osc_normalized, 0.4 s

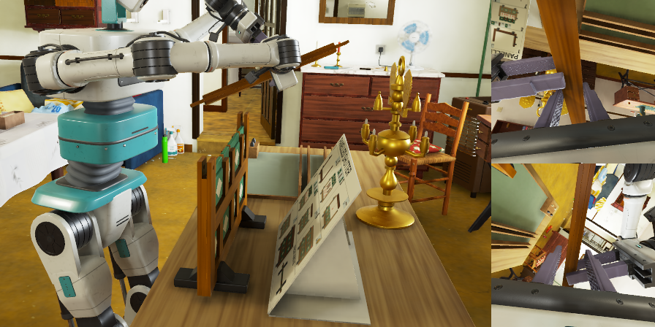R 449 171 375, -43 86 -28, -46 5 88, 48. L 475 214 394, 73 16 -67, -44 85 -28, 39. Base. Camera 914 -1184 546, -35 89 -29, 93 37 3

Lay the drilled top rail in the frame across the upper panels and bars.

[-0.051, 0.097, -0.036, 0.000, 0.000, 0.000, 0.25, 0.000, 0.000, 0.000, 0.000, 0.000, 0.000, 0.54, 0.000, 0.000, 0.000]
